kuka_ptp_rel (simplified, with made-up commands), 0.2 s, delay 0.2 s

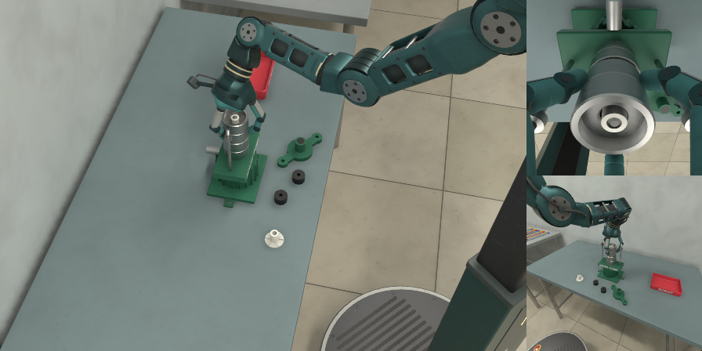R joints -18 34 59 40 -87 97, 526 220 191, 0 0 -100, 19 -98 0, 53, tips 0 -35 152, 29 17 152, -31 18 152. Torso joints 834. Base. Camera -356 781 1363, 49 -36 -79, -59 -81 0

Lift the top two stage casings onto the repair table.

PTP_REL {A1 0.00, A2 0.35, A3 5.85, A4 0.24, A5 -4.77, A6 3.98}
GRIP(38.4)
